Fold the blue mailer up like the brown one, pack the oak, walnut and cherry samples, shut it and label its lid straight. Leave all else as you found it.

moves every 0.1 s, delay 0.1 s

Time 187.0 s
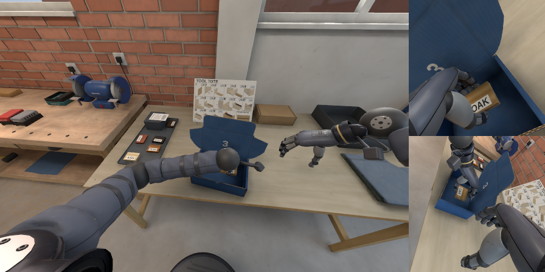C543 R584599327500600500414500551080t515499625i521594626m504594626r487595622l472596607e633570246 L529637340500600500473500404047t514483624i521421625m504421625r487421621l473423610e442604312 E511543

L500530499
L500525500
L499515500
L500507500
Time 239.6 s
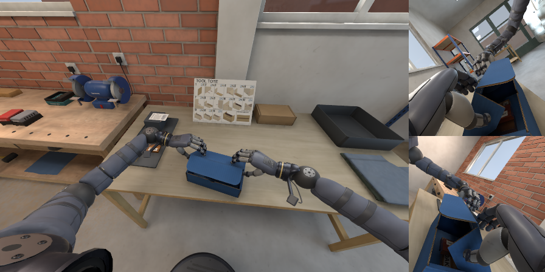C543 R535620330442577528432436536056t517511624i521582625m504582625r487581621l473584610e627588249 L492620346562577485425564516055t516489625i521418625m504419625r488418622l472416609e402604297 E511543

R498506493494496484500t499503500 L497506494506504516500t499492499i499503500m500502500
R497507493493498483500 L497506493505502517500i500504500r500503500l500503500
R497508494493499483500t498500500e500473521 L498507493505501518500t500493499i500505500m500502500r500502500l500502500
R497509494492500483500t499499500e496477522 L500509493505500518500i500505500m500503500r500503500l500503500
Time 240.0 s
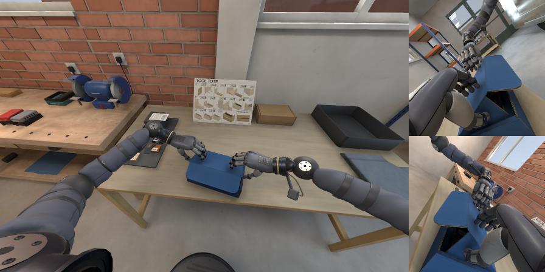C543 R535623328461591517417458536053t516514624i521581625m504582625r487581621l473584610e628575257 L490623344541591488413542525050t515485624i521419625m504420625r488423622l473421609e400598300 E511543

R497510495492500483500 L500511494505500518500i500504500r500503500l500503500
R496510496493500483500 L500511494505500518500t500499500r500503500l500503500
R498500500494501485500i500500501 L501500498504500515500m500501500r500503500
R500483505495501489500i500501500 L503483504503500511500t500504501i500499500m500496500r500492500l500492500
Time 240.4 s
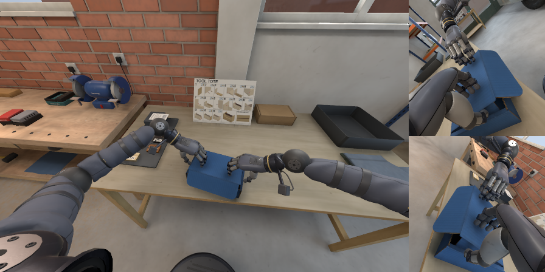C543 R534628325485599507410483540053t515513624i521580625m504582625r487581621l473584610e625568267 L489628342516599495405516527044t515481624i521421625m504423625r488427622l473425609e401594304 E511543

R502472509496500492500 L504473509503500509500t500507500i500497500e509481519
R503470512497500493500i500501499 L506470511502500507500t500506500i500496500
R505472515498500494500i500501500 L507472514502500506500
R505474517498500496500 L507474517501500504500
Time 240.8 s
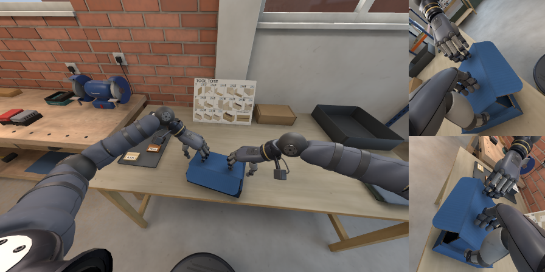C543 R536616329497600501409497541054t515513624i521581625m504582625r487581621l473584610e622560273 L491616346503600499404504527053t515487624i521419625m504419625r488419622l473417609e406586312 E511543

R506476520499500498500 L507476519501500502500
R506477521 L508477520500500501500
R505483516 L506483515
R503492507 L503492507
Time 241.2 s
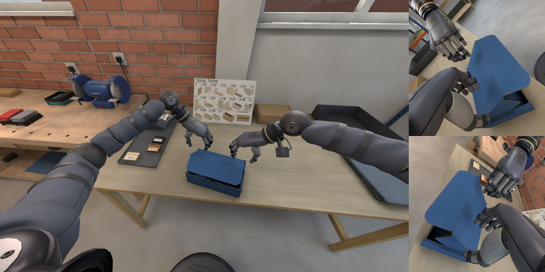C543 R539606337500600500409500541054t515513624i521581625m504582625r487581621l473584610e620556276 L494606354500600500404500527054t515488624i521419625m504419625r488418622l473416609e413581318 E511543

hold
hold
hold
hold
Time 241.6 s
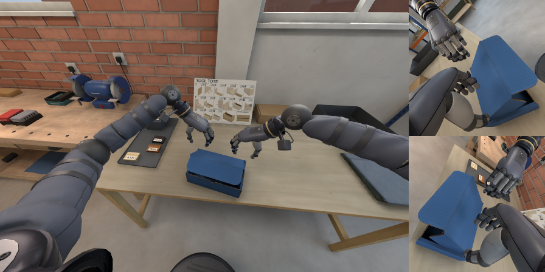C543 R539605338500600500409500541054t515513624i521581625m504582625r487581621l473584610e620556276 L494605355500600500404500527054t515488624i521419625m504419625r488418622l473416609e413581318 E511543

hold
R500501499 L501500499
hold
hold
hold
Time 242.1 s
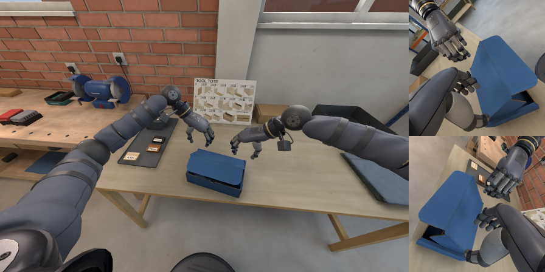C543 R539605338500600500409500541054t515513624i521581625m504582625r487581621l473584610e620556276 L494605355500600500404500527054t515488624i521419625m504419625r488418622l473416609e413581318 E511543

R502505514506499500500t500498500i500501500m500501500r500501500l500501499 L501495494501494497500
R502511528513499500500e497506503 L501490487501487493500
R502514532516500500500e497508503 L500487484501484491500
R501515531517500501500e497510503 L501487484501485492500
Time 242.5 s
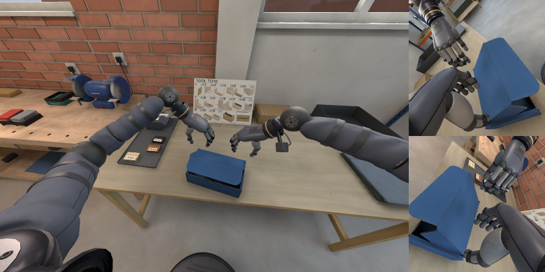C543 R540609346500599512408495540056t515512624i521582625m504582625r487582621l473585609e618559277 L495603351506600501401506515054t515488624i521419625m504419625r488418622l473416609e406583314 E511543

R501521530517499501500 L503489483501485492500
R502527528517499501500 L505490483501484492500
R501535522515500501500 L508493481501484492500
R498541516514500501500 L513496479501485492500
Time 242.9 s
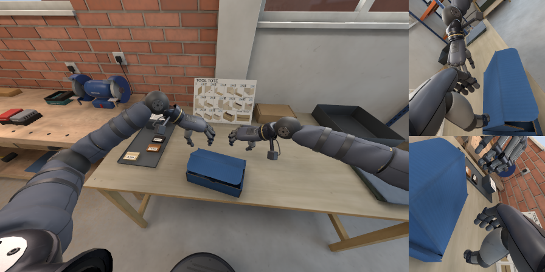C543 R540617359498593536408484536056t515511624i521582625m504582625r487582621l473585609e617566278 L497597344517598506402518492054t515488624i521419625m504419625r488418622l473416609e399584308 E511543

R496545507510500500500 L520501476501485491500
R496543500505500500500 L526506473501485491500
R497527498 L529508471501485492500
R500509499501500500500 L529509472501485492500
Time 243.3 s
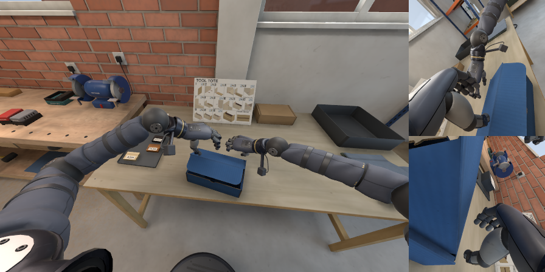C543 R539635362498589546408480534056t515511624i521582625m504582625r487582621l473585609e614576277 L506598334527595513409530472054t515488624i521419625m504419625r488418622l473416609e400591305 E511543

R500500500 L525513476501485492500
R500499499 L520517481501485492500
R498500497 L511515490501490495500
R498500494e501497499 L504512498
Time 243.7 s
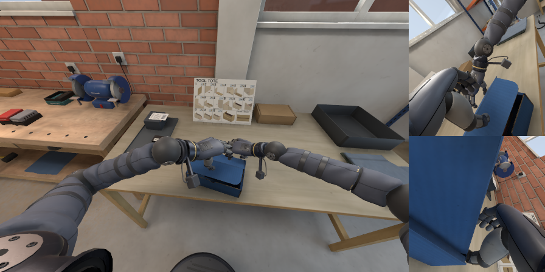C543 R539636362498588547408480534056t515511624i521582625m504582625r487582621l473585609e614576277 L516604324535592520421540454054t515488624i521419625m504419625r488418622l473416609e407604301 E511543

R498500493e502498497 L500507502500500500500
R498499493 L500503502500501499500
L500507502502500497500
R499500498 L500513504504500494500
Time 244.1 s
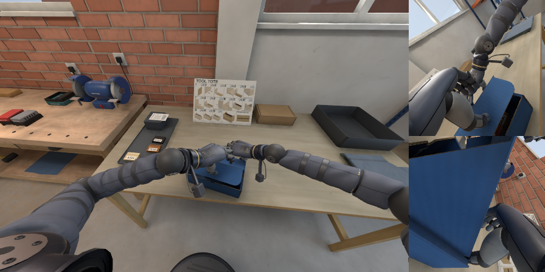C543 R538637360498588547408480534057t515511624i521582625m504582625r487582621l473585609e615577276 L517608325536591521422542453054t515488624i521419625m504419625r488418622l473416609e406605298 E511543

Rt501500501 L499517505505500491500
L499517506506500491500
L500516507505500493500t499498501
L502514509503500495500
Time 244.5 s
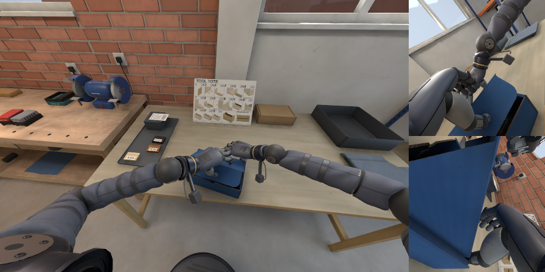C543 R538637360498588547408480534058t514510625i521582625m504582625r487582621l473585609e615577276 L517614327546585527427553457055t516489624i521419625m504419625r488418622l473416609e401610289 E511543

Rt502502500 L504513512500500500500
L505512513499500503500t497496500
Rt503502500 L503513507500500501500
Rt502503500i500498500m500499500 L499515500502500497500t497494499
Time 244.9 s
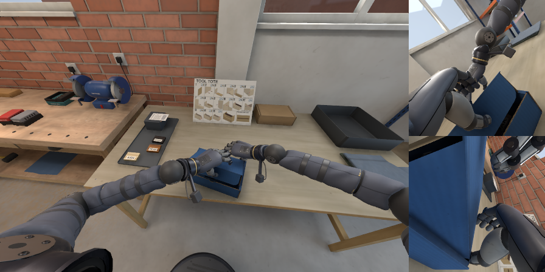C543 R538637360498588547408480534057t513511625i521582625m504582625r487582621l473585609e615577276 L518619331546585527427553457057t516491625i521419625m504419625r488418622l473416609e402611289 E511543

Rt502507500i500496500m500498500 L498516496t497493499
Rt502508500 L498515496501500500500
Rt502506500 L499512497498500504500t498494500
Rt502502500i501500500 L500508499495500508500
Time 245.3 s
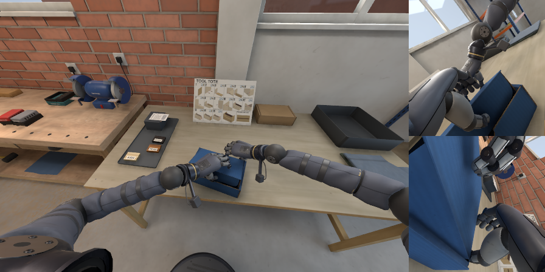C543 R538636360498588547408480534050t513515624i520580626m504581625r487582621l473585609e615577276 L518625329547584528428555457054t514488624i521419625m504419625r488418622l473416609e401613285 E511543

Rt502499500m500501500 L502502501493500511500t499496500
Ri500501500 L502498502492500514500t499497500
Rt502498500i500501500 L501499501492500515500
L501502500491500515500t498497500i500501500
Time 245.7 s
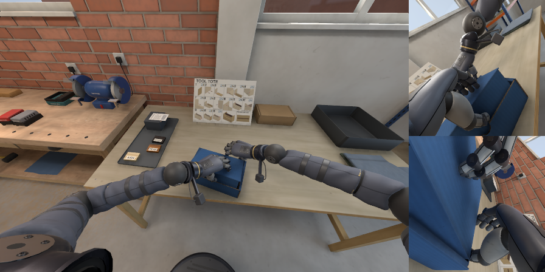C543 R538636360498588547408480534051t514515624i521580626m504581625r487582621l473585609e615577276 L517626328532593519420537452053t515487624i521418625m504419625r488418622l473416609e406609295 E511543

Rt502498500 L500505498491500515500
L500506498491500515500t499499500
L501509498491500516500i500502500
Rt501498500 L501511499491500515500t501502500i500503500
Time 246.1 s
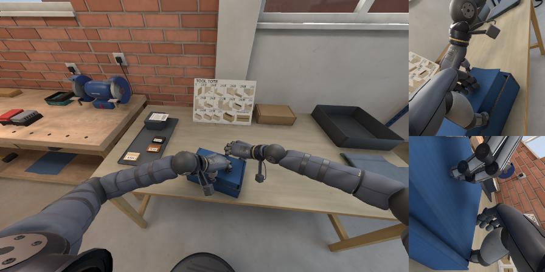C543 R538636360498588547408480534052t514514624i520580626m504582625r487582621l473585609e615577276 L516628327511599507415513449052t514485624i521417625m504419625r488418622l473416609e415606303 E511543

L501508499494501509500t501503500i500504500
hold
Ri500501500 L499500499500500501500
hold
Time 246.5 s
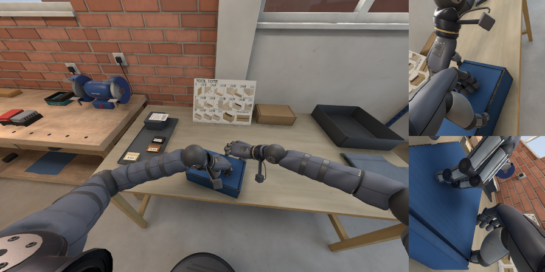C543 R538637359498588547408480534053t514513624i521581625m504582625r487582621l473585609e615577276 L516631326500600500414500449053t515487624i521418625m504419625r488418622l473416609e418605306 E511543

Li500503500
hold
L500502500
L500504500
L500505499499500501500i500502501
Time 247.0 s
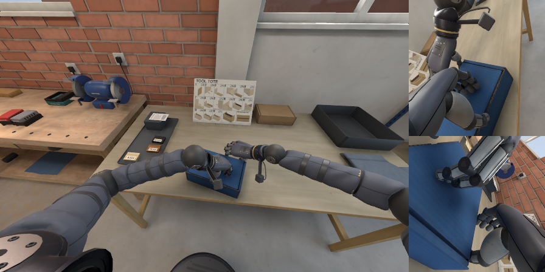C543 R538637359498588547408480534054t514513624i520581625m504582625r487582621l473585609e615577276 L516631326500600500414500449053t515487624i521419625m504419625r488418622l473416609e418605306 E511543

L500505500
L500504500499500501500
L500500499i500501500
L499487499500500500500
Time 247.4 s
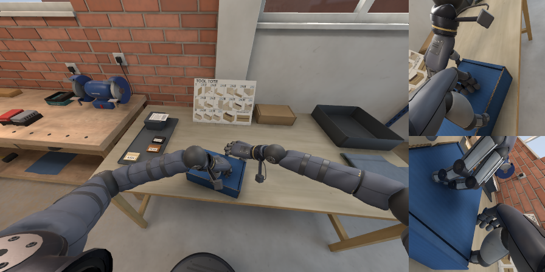C543 R538637359498588547408480534054t514513624i520581625m504582625r487582621l473585609e615577276 L516632326499600499414499449053t515487624i521420626m504419625r488418622l473416609e419606306 E511543

R501497500 L497473502501499499500t500496500i500506499m500504500r500504500l500503500e499488510
R507482501500500503500 L485471514504495499500t500488500i500507499m500512500r500512500l500511500
R514468501500499506500 L472477526505490499500l500511500
R519467496499498510500t500499500m500501500 L465482532506486500500t500496500i500505500m500505500r500505500l500504500
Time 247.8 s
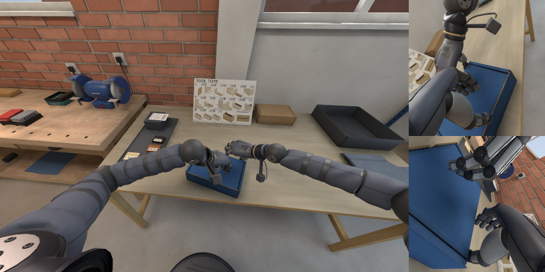C543 R540632360495588546409477534054t515513624i520581625m504582625r487582621l473585609e618573274 L512623330500600503417502444040t515481625i521426625m504426625r488425622l473423609e414600308 E511543

R522477489498498514500 L465486532507485500500t500497500i500504500m500502500r500503500l500503500
R522485483498498516500 L468491529508484500500t501494499m500501500r500501500
R518488479499498517500t501504500i501496500m500496500r500496500l500494500 L472494526508483500500t500498500
R511491474499498517500t501512500i501488500m500488500r500488500l500486500 L475497523508483500500t501493499i500504500m500502500
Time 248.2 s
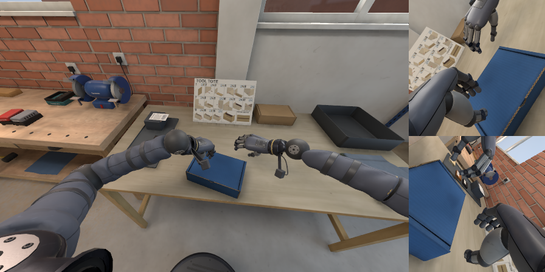C543 R548622354476586544414460532055t514512624i520581625m504582625r487582621l473585609e625578261 L498617344499599513432509427029t515474624i521430625m504430625r488430622l473428609e406597305 E511543

R504493470499498517500 L475499522508483500500t500502500i500501500m500500501
R496496464499498517500t500511500i500488500m500488500r500488500l500487500 L476501521508483500500
R491498460498498517500t500510500i500488500m500488500r500488500l500489500 L477501521508483500500i500498500
R489499457498498517500t500509500i500494500m500490500r500493500l500495500 L477501521508483500500
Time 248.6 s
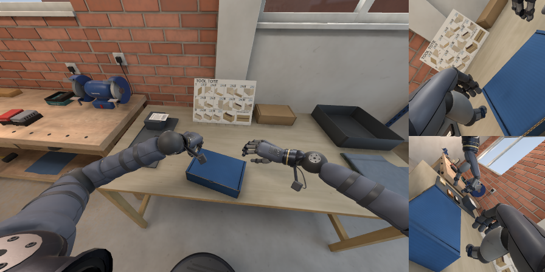C543 R548619340454578542426440531029t515524624i521568626m504569625r487569621l473569609e628586245 L487617354495597523452518414028t515475624i521432625m504430626r488430622l473428609e403598302 E511543

R488500457499498517500t500503500i500494500m500495500r500495500l500496500 L477500521508484500500m500500499
R487500457499498517500t500503500m500498500r500497500 L477500521508484500500
R488500460498498516500t500502499i500497499 L477501522508483500500e499502498
R493500475499498510500t500509497i499494498m500497499 L478501522508483500500e501502500
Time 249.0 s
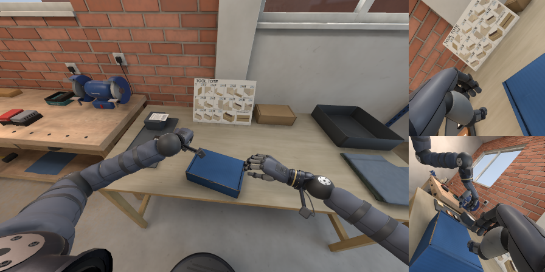C543 R542618322435565540442424530016t515530624i521561626m504561625r487561622l473563609e627594229 L477617364489594532475529408030t515476624i521431625m504431625r488430622l473428609e402599300 E511543

Rt500502500i500499500m500499500 L478500522508483500500
R499500500t500506498i500497499m500498499 L478501522508483500500
Rt501509497i500495498m500498499 L477501522508483500500
Rt500498501i500502500m500501500 L477501521508484500500
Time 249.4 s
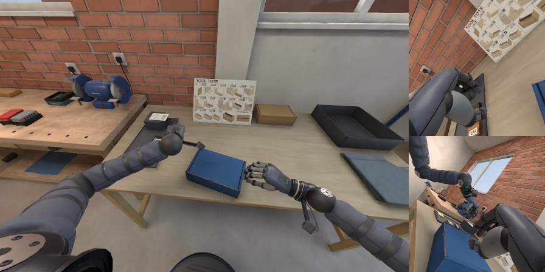C543 R541618318431561539446421530007t515536623i521557624m504559625r487560621l473563609e627595227 L467617373480590539498540408030t515476624i521431625m504430625r488430622l473428609e403601300 E511543

L477500521508484500500
Rm500502501 L478500522508483500500
Ri500502501 L478501522508483500500
L478501522508483500500e511501507
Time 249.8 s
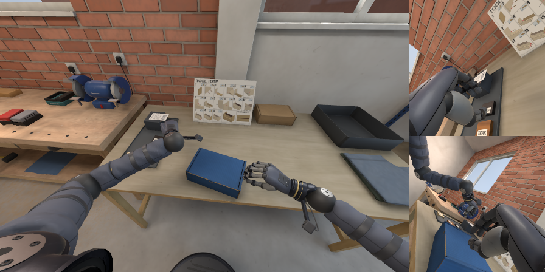C543 R541618318431562538446421530011t515534624i521560625m504560625r487560621l473563609e627595228 L457617383470585543521550416030t515476624i521431625m504430625r488430622l473428609e408603302 E511543

L478501522508483500500e511499508
L479501521508484499500
L480502520508484499500
L483505517508483500500
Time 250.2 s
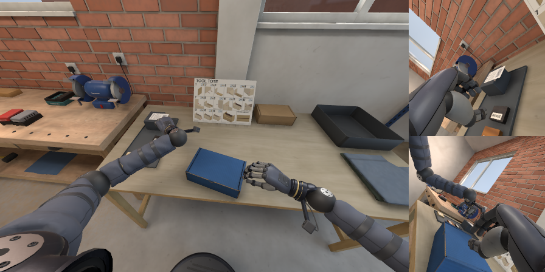C543 R541618318431562538446421530012t515533624i521560625m504560625r487560621l473563609e627595228 L447617392460580544541559430030t515476624i521431625m504430625r488430622l473428609e413603305 E511543

L487508514508483500500
L493513508508483500500
L498515504507484500500
L500511501505490500500
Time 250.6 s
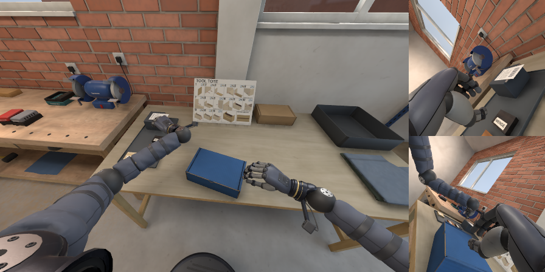C543 R541618318431562538446421530012t515533624i521560625m504560625r487560621l473563609e627595227 L442622397450576542556565449030t515476624i521431625m504430625r488430622l473428609e424606308 E511543

hold
L500500499500500500500
L500500499
hold
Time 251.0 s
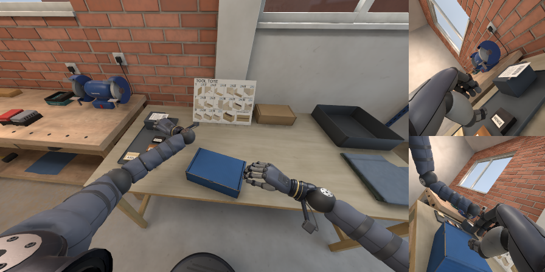C543 R541618318431562538446421530012t515533624i521560625m504560625r487560621l473563609e627595228 L442623397447574541559567455030t515476624i521431625m504430625r488430622l473428609e426606308 E511543

hold
B504500500
B515500500
B531500500
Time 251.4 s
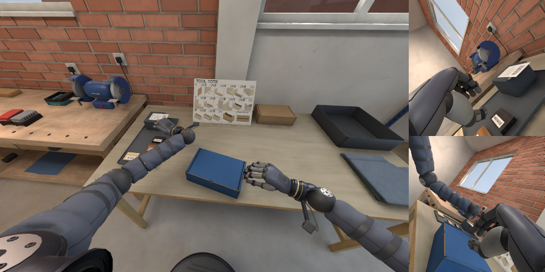C543 R541617318431561539446421529012t515533624i521560625m504560625r487560621l473563609e627595229 L442623398447574541559567455030t515476624i521431625m504430625r488430622l473428609e426606309 E511543

B545500500
B553500500
B555500500
B551500500
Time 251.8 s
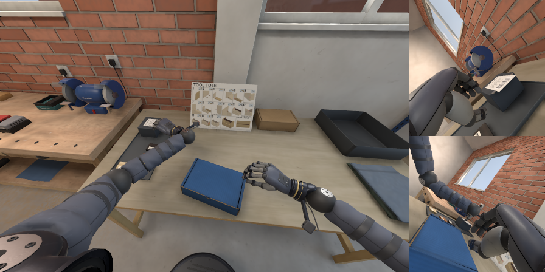C543 R540618317431562538446421530012t515533624i521560625m504560625r487560621l473563609e627595227 L442624397447575541559567454030t515476624i521431625m504430625r488430622l473428609e425606307 E511543

B540500500
B525500500
hold
hold
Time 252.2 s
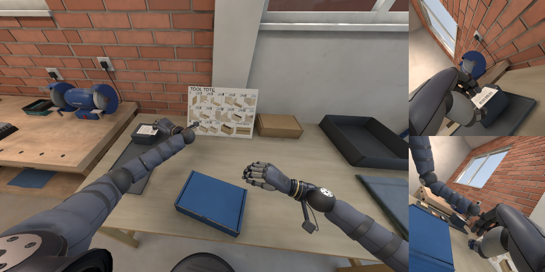C543 R540618317431562538446421530012t515533624i521560625m504560625r487560621l473563609e627595226 L442624397447575540559567454030t515476624i521431625m504430625r488430622l473428609e425606306 E511543

hold
hold
hold
hold
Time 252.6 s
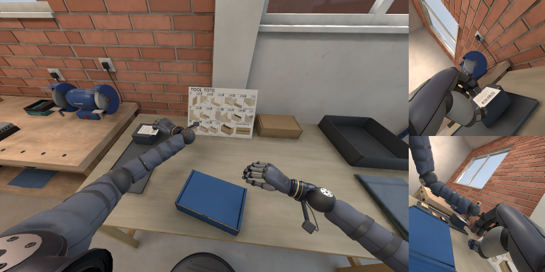C543 R540618318431562538446421530012t515533624i521560625m504560625r487560621l473563609e627595227 L442623397447574541559567454030t515476624i521431625m504430625r488430622l473428609e426606308 E511543

hold
hold
L496505501504498506500
L492511504508497512500
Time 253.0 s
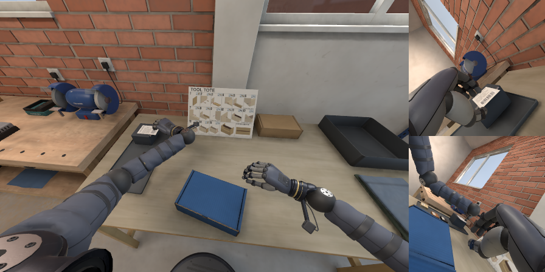C543 R541618318431561538446421530012t515533624i521560625m504560625r487560621l473563609e627595228 L441624398444572542557570457030t515476624i521431625m504430625r488430622l473428609e426606308 E511543

L490514505510496514500
L489513505510496514500
L486517507509497512500
L483520509508497510500
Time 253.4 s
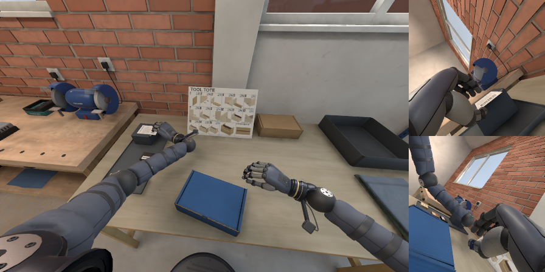C543 R541618318431562538446421530012t515533624i521560625m504560625r487560621l473563609e627595228 L436630400429553547544585470030t515476624i521431625m504430625r488430622l473428609e431608308 E511543

L484514510504498506500
L487505508
L488501507500500500500
L489501506
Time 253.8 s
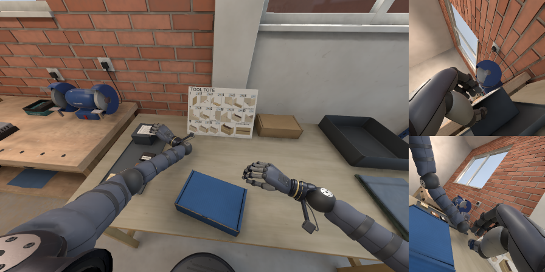C543 R541618318431562538446421530012t515533624i521560625m504560625r487560621l473563609e627595227 L429633404426547548539588475030t515476624i521431625m504430625r488430622l473428609e435607309 E511543

L493500504
hold
hold
Lt500497500i500503500m500503500r500504500l500504500
Lt500496500i500504500m500504500r500505500l500505500
